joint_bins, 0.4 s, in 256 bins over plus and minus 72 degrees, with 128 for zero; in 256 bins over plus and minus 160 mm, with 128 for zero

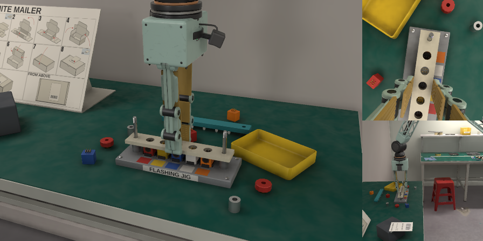R joints 29 49 98 0 33 -120, 737 -400 66, 0 0 -100, -100 0 0, 39. Torso joints 157. Camera 109 -652 416, 84 33 -42, 36 -93 -1

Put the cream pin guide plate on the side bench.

128 126 128 128 131 128 49 128
